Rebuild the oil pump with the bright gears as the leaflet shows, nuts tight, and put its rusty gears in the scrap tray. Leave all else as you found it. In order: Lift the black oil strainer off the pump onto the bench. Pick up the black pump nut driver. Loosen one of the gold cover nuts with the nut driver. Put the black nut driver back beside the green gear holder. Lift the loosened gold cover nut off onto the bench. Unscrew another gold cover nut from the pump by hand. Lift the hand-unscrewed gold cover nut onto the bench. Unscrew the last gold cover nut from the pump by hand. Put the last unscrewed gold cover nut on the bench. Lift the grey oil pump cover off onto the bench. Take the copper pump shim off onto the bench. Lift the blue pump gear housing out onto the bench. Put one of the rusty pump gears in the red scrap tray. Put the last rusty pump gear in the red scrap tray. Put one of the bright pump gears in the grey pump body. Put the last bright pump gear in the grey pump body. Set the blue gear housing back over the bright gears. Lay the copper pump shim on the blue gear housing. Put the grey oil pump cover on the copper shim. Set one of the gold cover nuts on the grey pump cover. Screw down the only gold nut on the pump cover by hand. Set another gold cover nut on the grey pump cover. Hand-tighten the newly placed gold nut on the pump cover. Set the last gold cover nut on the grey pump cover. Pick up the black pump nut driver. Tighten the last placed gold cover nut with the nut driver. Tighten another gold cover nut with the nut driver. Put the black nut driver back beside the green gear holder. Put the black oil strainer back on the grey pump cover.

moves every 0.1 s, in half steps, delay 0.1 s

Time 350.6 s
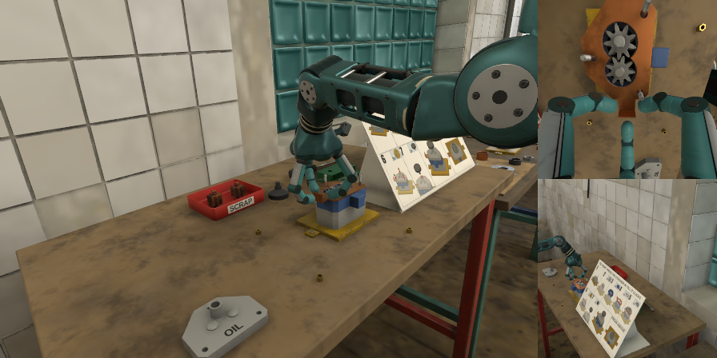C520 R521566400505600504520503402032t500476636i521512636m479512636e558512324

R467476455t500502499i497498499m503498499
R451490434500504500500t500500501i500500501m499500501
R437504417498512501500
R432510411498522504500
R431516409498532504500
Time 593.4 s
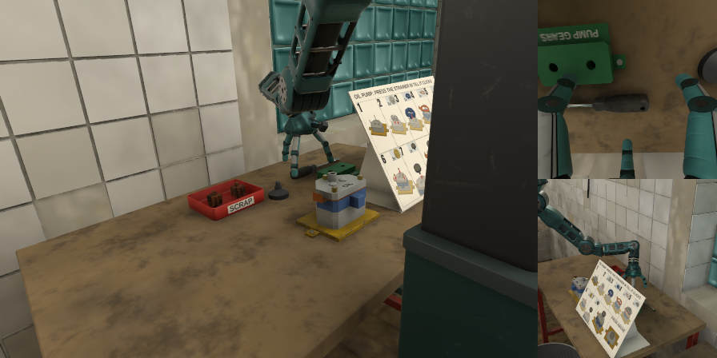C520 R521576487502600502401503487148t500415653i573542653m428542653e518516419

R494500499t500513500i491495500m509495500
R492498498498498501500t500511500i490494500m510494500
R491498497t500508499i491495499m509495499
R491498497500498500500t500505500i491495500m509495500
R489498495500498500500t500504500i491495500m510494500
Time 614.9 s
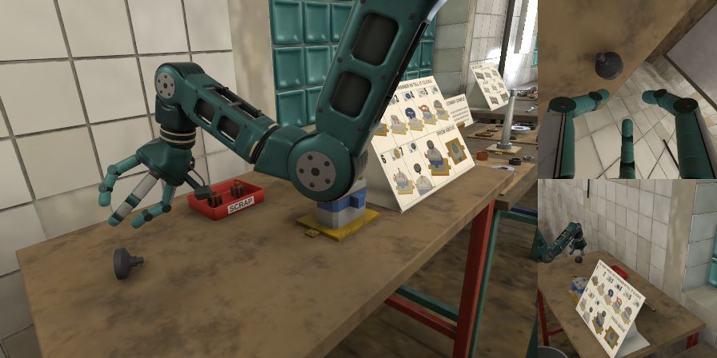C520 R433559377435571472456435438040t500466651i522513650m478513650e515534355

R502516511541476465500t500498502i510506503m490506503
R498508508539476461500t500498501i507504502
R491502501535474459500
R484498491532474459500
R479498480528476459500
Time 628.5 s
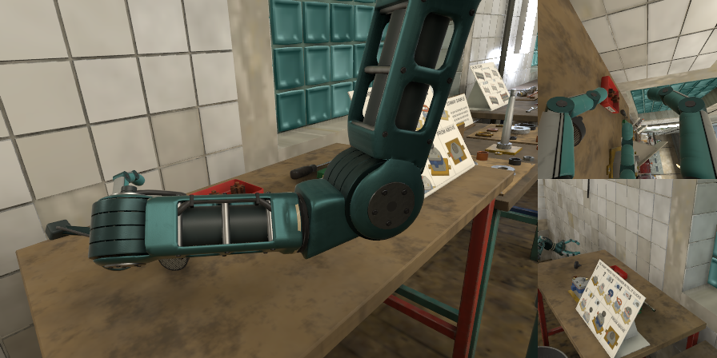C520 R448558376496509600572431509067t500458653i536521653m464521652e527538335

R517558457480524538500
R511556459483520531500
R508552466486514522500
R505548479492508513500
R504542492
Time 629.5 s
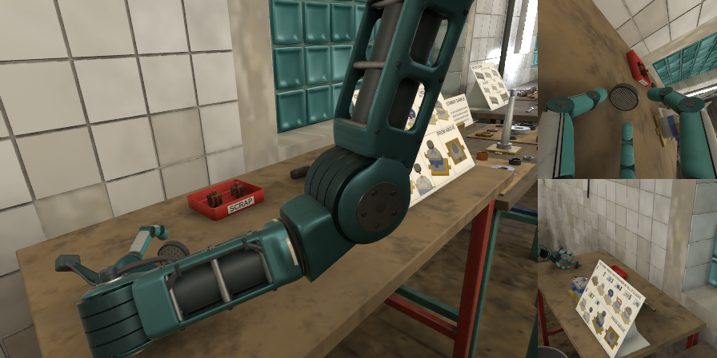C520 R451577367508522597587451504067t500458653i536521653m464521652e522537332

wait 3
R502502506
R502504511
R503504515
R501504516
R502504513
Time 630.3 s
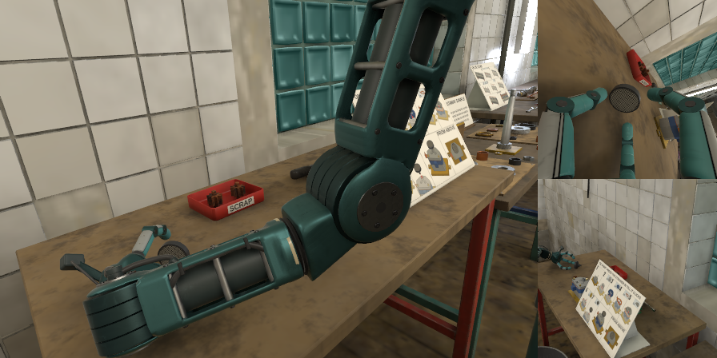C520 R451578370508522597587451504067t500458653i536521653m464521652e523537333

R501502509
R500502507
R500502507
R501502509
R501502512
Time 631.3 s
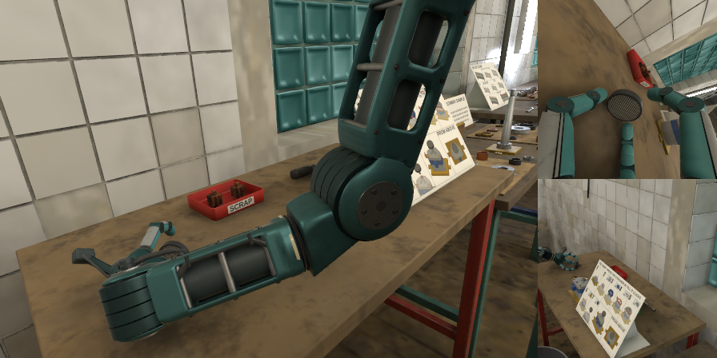C520 R452579375508522597587451504067t500458653i536521653m464521652e524538334

hold
R499500503
Rt500504500i497499500m502499500
Rt500506500i496497500m504498500
hold
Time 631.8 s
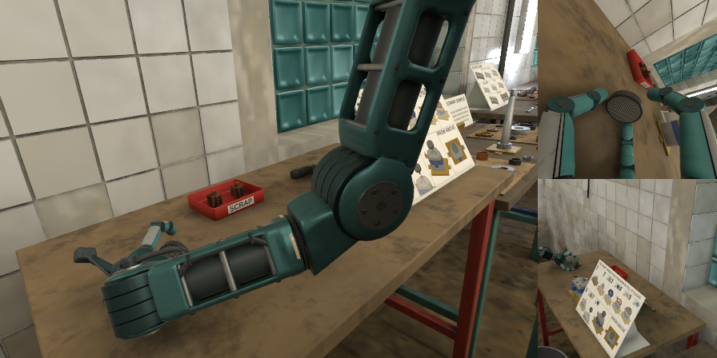C520 R452579375508522597587451504063t500461653i534520653m465520652e524538335

Rt500506500i495497500m504498500
Rt500506500i495497500m504498500
Rt500501500m500500501
Ri495497500m500500499
Rt500499499i495497500m500500499
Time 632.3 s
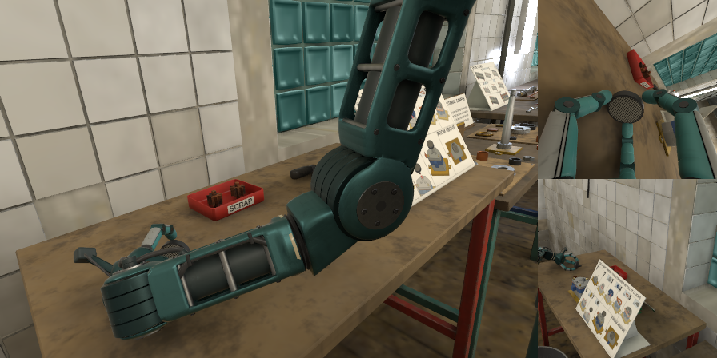C520 R452579375508522597587451504054t500464653i528516653m466519653e524538335

hold
Rt500502499i499499499
Rt500515496i485491493m516491495
Rt500526490i471483483m531482486
Rt500533484i462478474m540477477
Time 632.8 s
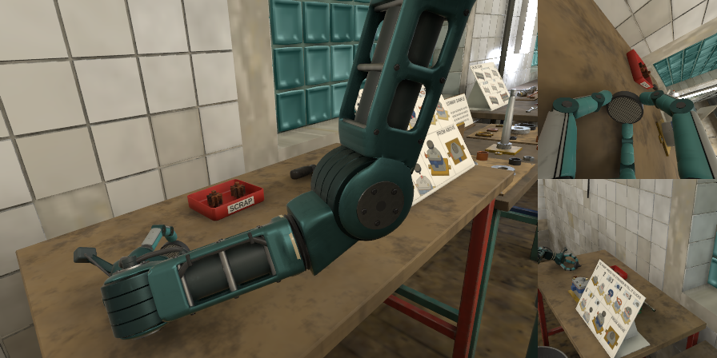C520 R452579375508522597587451504049t500466652i524514652m468518652e524538335

Rt500532485i463479475m539478478
hold
hold
R500486500
R501472502
R504460507
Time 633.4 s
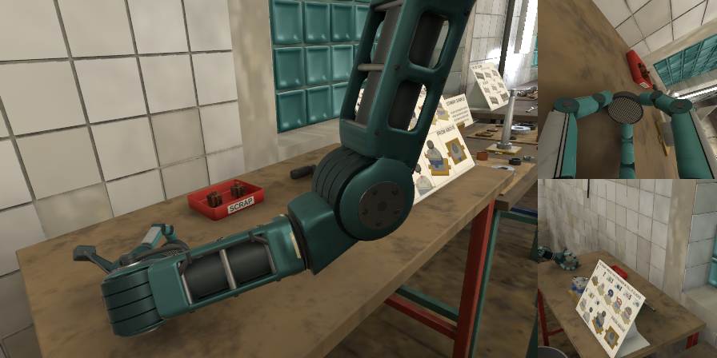C520 R452577375508522597587451504048t500467652i524514651m468518652e525538335

R511452517504500499500
R521442531508498494500
R533434545514496488500
R544424557518496480500
R547420562524494472500
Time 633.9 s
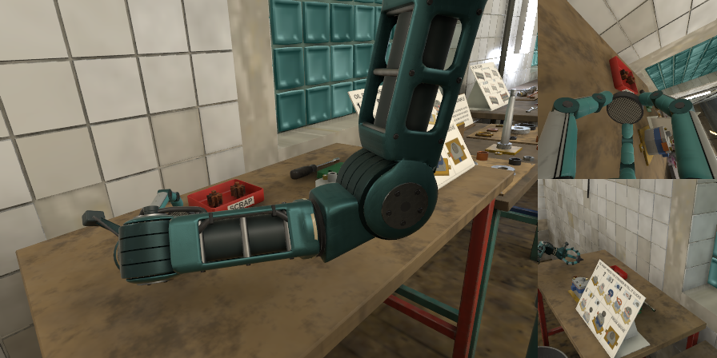C520 R458561384507514599583445502048t500467652i524514651m468518652e534540338

R546420561527490462500
R540424555528488452500i464480476
R531432546527488448500
R523442540526486446500
R515452533522484444500
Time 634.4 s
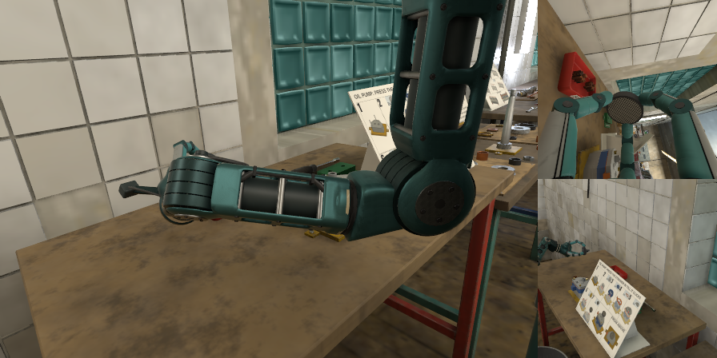C520 R468543398497491600555417494048t500467652i524514651m469518652e545541340

R510460529519484443500
R507468524518484444500
R503476522516482446500
R501484519512480443500
R500488517512480443500
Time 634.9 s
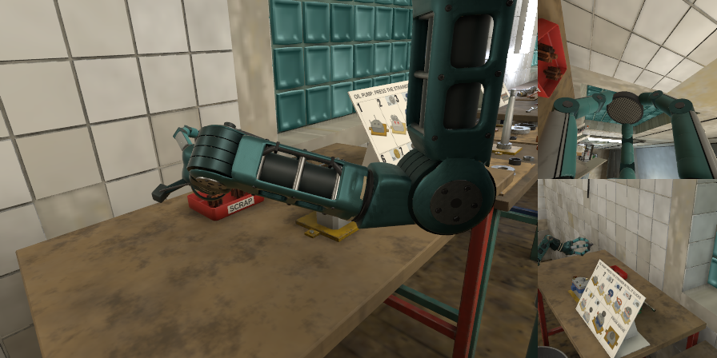C520 R469535404474484595510402486048t500467652i524514651m469518652e550540339

R499494513512480443500
R498500511511480444500
R501506509506478445500
R502508511505478443500
R504514507503476444500
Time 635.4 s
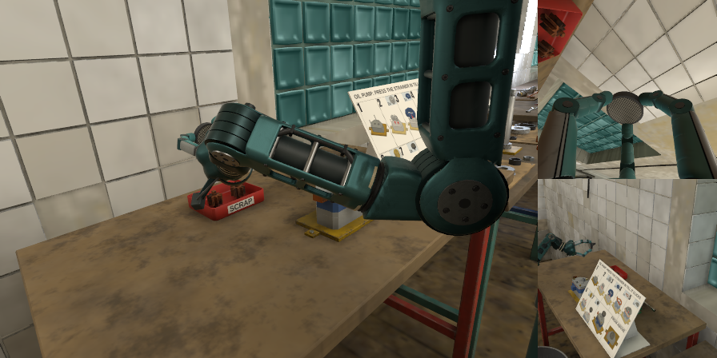C520 R468535407451496587466409477048t500467652i524514651m469518652e552540338

R506518505503476444500i464480477m539479478
R511522502501476444500
R516524502499474445500
R519526499497474446500
R523528499497472446500
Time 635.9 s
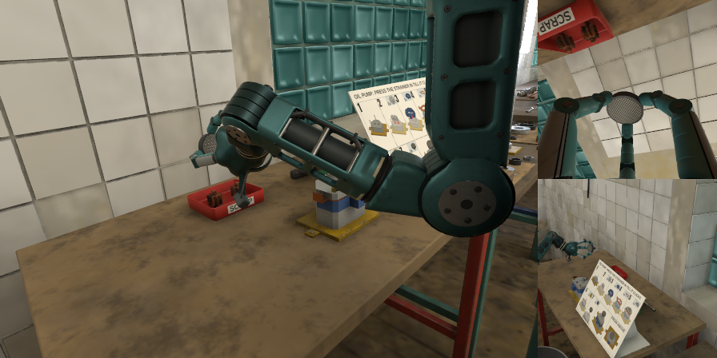C520 R471542407437524574434434465048t500467652i524514651m469518652e553540337

R528526498497472446500
R534528496495472446500
R538526496493472447500
R544524494491470448500t500532485i464481477m539479478
R551522497491470448500
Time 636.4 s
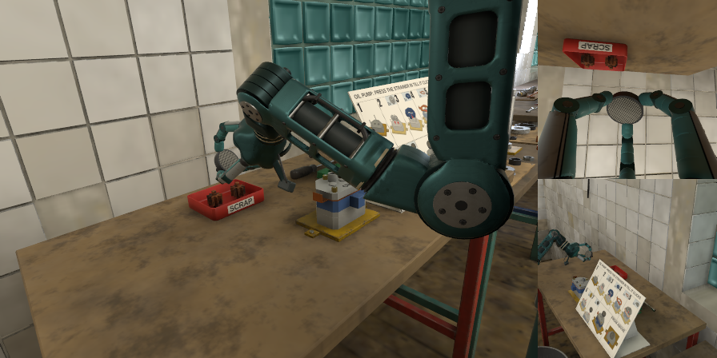C520 R480550406439557555421466448048t500467652i524514651m469518652e553540336

R558518497488470447500
R566512501488470447500i464481477m539479478
R574506503487468449500i464481477m539479478
R586496512487470449500i464481477m539479478
R597488521488474450500i464481477m539479477
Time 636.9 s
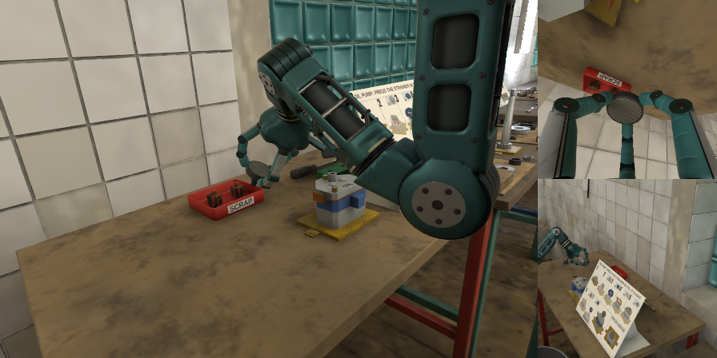C520 R498553406460585533429494430048t500467652i524514651m469518652e548540337

R600478534490480456500i464481477m539479477
R599470539491488462500i464481477m539479477
R591468542494496470500i464481477m539479478
R580476540496500476500i464481478m539479478
R565488528492502481500i464481478m539479478
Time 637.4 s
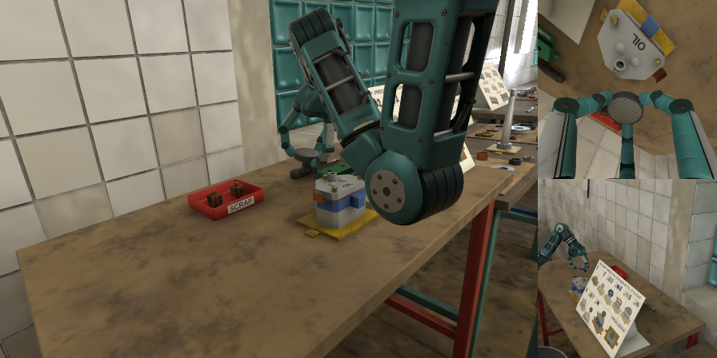C520 R523547414484596523437508423048t500467652i524514652m469518651e542540347

R553502515490502485500i464481477m539479477
R533512502492502488500i464481477m539479478
R515516494496500493500i464481477m539479478
R504512495i464481477m539479478
R501506497499500498500i464481477m539479477
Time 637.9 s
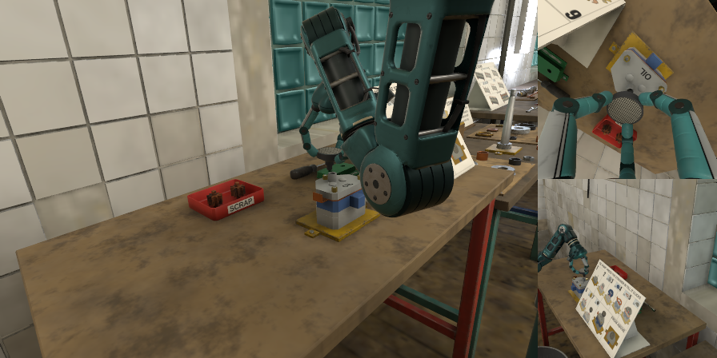C520 R531549415492598517437509423048t500467652i524514652m469518651e542540348

R500504500i464481477m539479477
Ri464481477m539479477
Ri464481477m539479477
Ri464481477m539479477
Ri464481477m539479477
R500498500500498500500i464481477m539479477
Ri464481477m539480477
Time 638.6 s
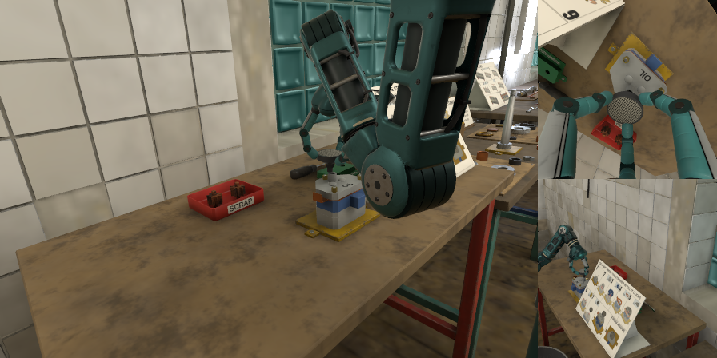C520 R531550415493598517437509423048t500467652i524514652m469518651e542540348

R500500500i464481477m539480477
Ri464482477m539480477
R503504498i464482477m539480477
R505506497497502499500i464482477m539480477
R507510496496502498500i464482477m539480477
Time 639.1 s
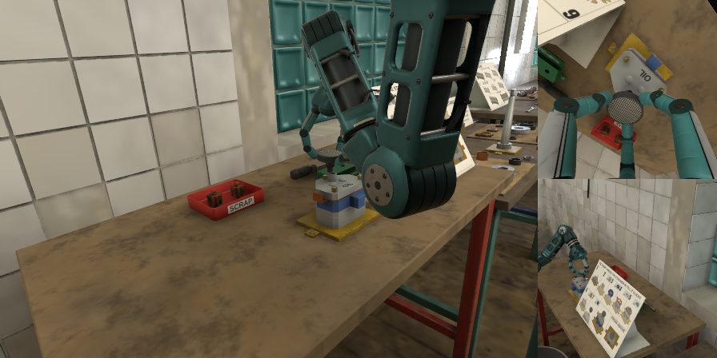C520 R531550415493598517438508422048t500467652i524514652m469518651e543540347

R504510499i464482477m539480477
R502510499i464482478m539480478
R502508499i464482478m539480478
Ri464482477m539480477
Ri464482477m539480477
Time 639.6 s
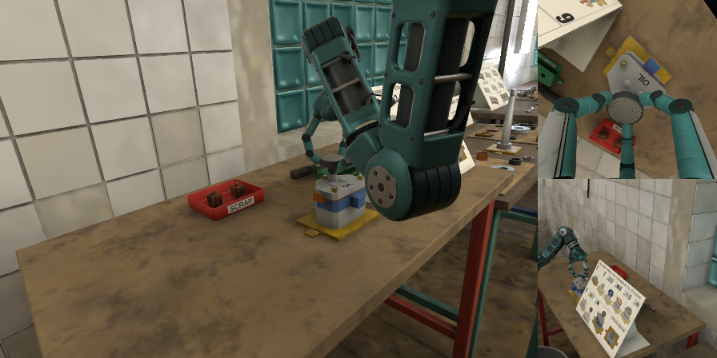C520 R532552415494599515437508422048t500467652i524514652m469518651e543540346

Ri464482478m539480478
Ri464482478m539480478
Ri464482478m540480478
R500504500i464482477m540480477
R500508500i464482477m540480477
R501512497i464482477m540480477
R501516497i464482478m540480478
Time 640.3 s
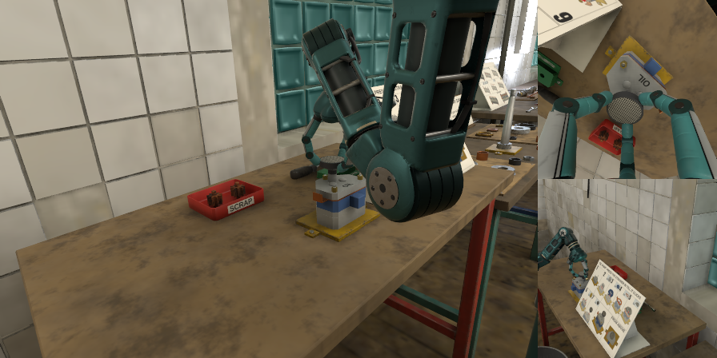C520 R532553415494599516437508423048t500467652i524514652m469518651e543540345

R502520499i464482478m540480478
R502524499i464482478m540480478
R500528500i464479475m538478479
R502530499
hold
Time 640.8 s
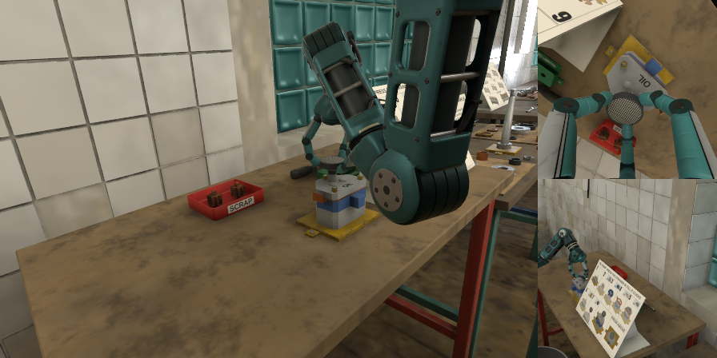C520 R532554415493598517437509423047t500467652i523513651m468518651e544540344

hold
R500518500
R502508499
R502500499
R502494499
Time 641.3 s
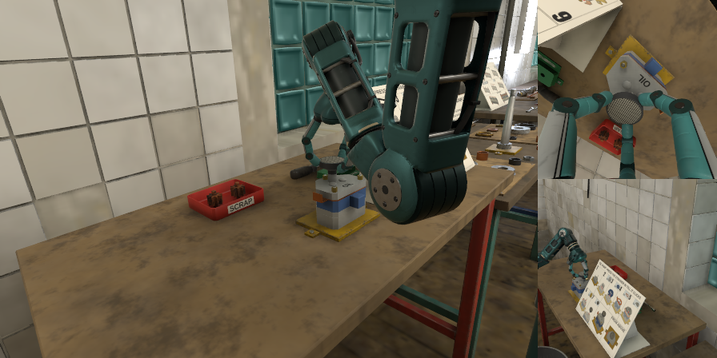C520 R532553415493599516437508423048t500467652i523513651m468518651e544540345

R501494497
hold
hold
Rt500517494i480489490m521488492
Rt500501500i499500500m501500500
Rt500499500i501500500m499500500
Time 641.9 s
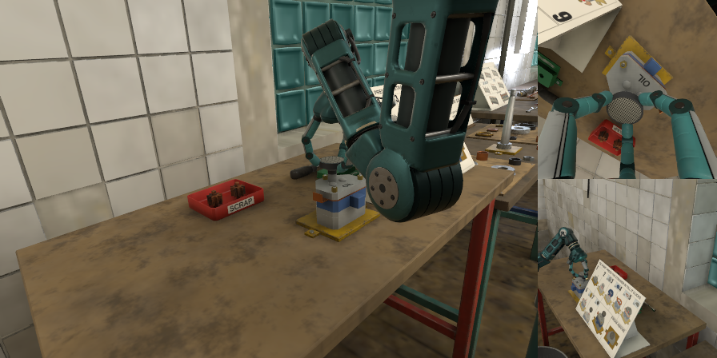C520 R532553415494599515437508422049t500466652i524514652m468519652e543540346

Rt500499500i501501500m499500500
Rt500499500i501501500m499500500
Rt500498500i502501500m499501500
Rt500492500i511506500m493504500
Rt500491500i512507500m492505500
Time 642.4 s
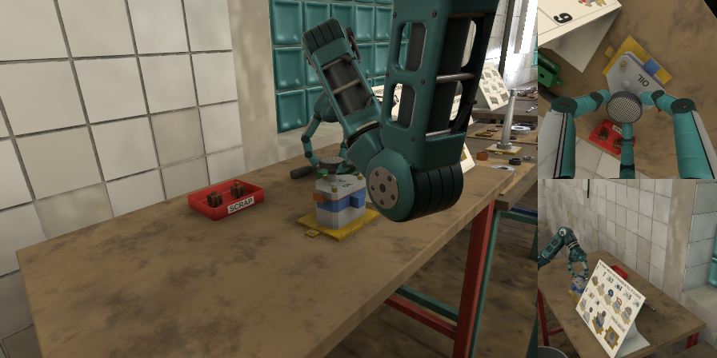C520 R532553415494599515437508423058t500461652i528516652m464521652e543540346

Rt500494500m495503500
Rt500499500m500500501
Rm503498500
hold
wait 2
R500486500
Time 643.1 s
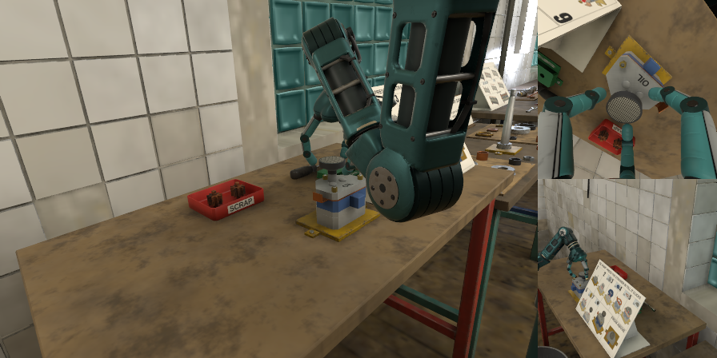C520 R532553415494599515437508423071t500456652i538522652m462522652e543540346

R500472500
R496460501500498500500
R487460502499492498500
R462468501497480495500
R438476501496468493500
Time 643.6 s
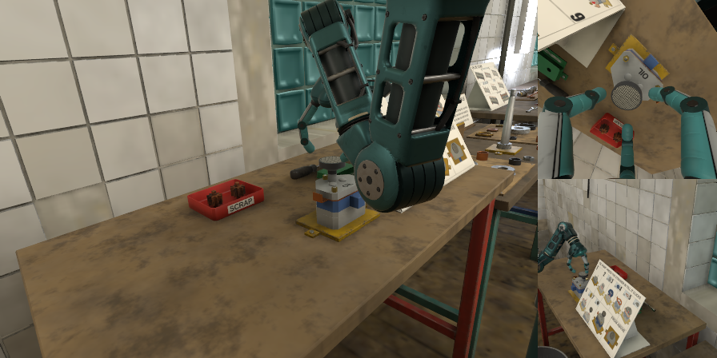C520 R529544415494599514442508419071t500456652i538522652m462522652e540539353

R419484502492456491500
R413488504489450491500
R415492502489450491500
R419494502490454492500
R431496501492464496500
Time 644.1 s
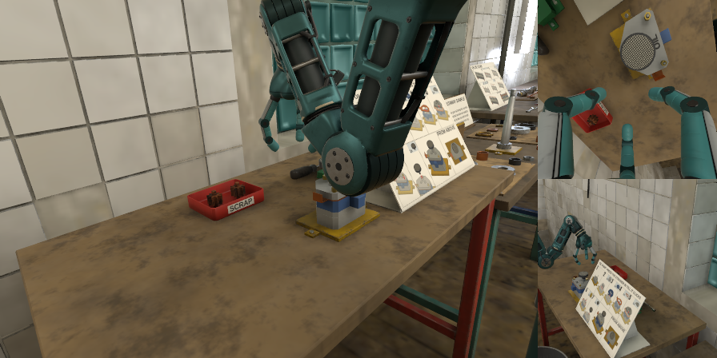C520 R508541415499600504480504402071t500456652i538522652m462522652e529536362

R442496500494474499500
R460496501496484501500
R474496501496490501500
R488498501
R496500501
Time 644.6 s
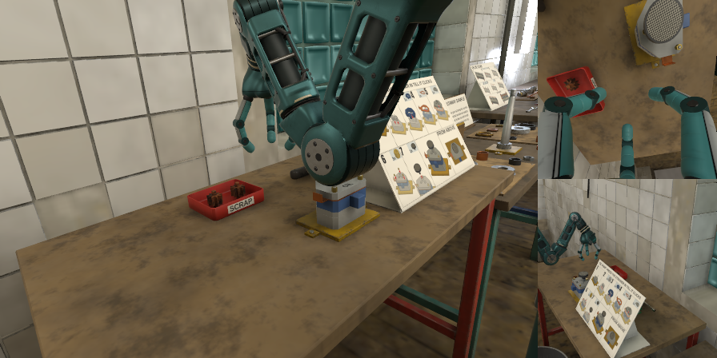C520 R498541415500600500494500400071t500456652i538522652m462522652e524534365

hold
hold
hold
hold
hold
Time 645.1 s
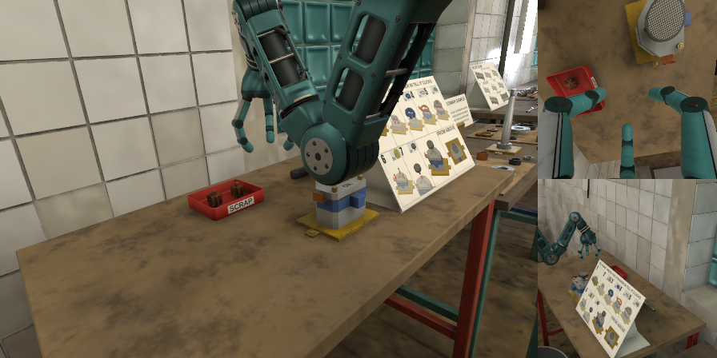C520 R498541415500600500494500400071t500456652i538522652m462522652e524534365

hold
hold
hold
hold
hold
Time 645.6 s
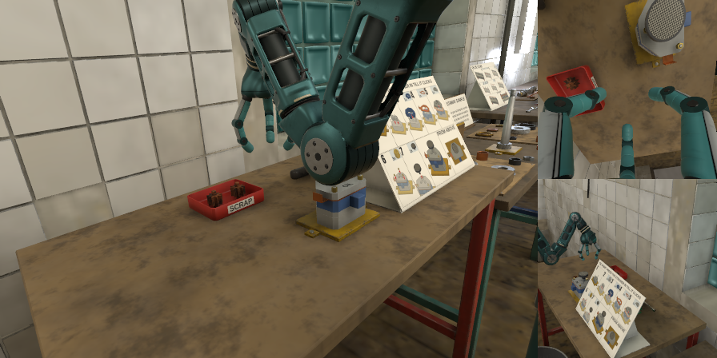C520 R498541415500600500494500400071t500456652i538522652m462522652e524534365

done
